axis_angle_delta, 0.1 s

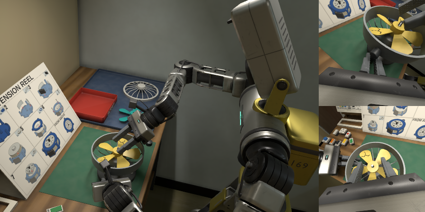R 476 55 1001, 62 40 -67, 55 -84 0, 51. L 479 148 916, 42 -71 -57, -86 -51 0, 12. Base. Camera 259 761 1670, 12 -82 -56, -97 -22 12

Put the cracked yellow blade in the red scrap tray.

right position: 0.1 0.0 -1.5; rotation: -0.21 0.88 -0.42 0.1
left position: 0.0 0.0 -0.2; rotation: 0.97 -0.24 -0.08 0.4; gripper: 0.0
